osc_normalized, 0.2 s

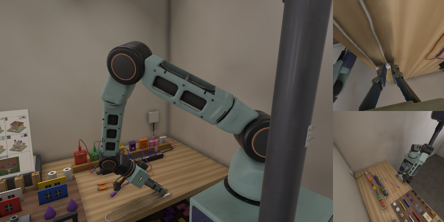R 399 49 23, -4 -71 -71, 100 -5 0, 16. Camera -192 448 518, 78 -58 -22, -59 -80 0

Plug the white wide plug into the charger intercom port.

[0.007, 0.002, 0.061, 0.028, -0.035, -0.030, 1.00]
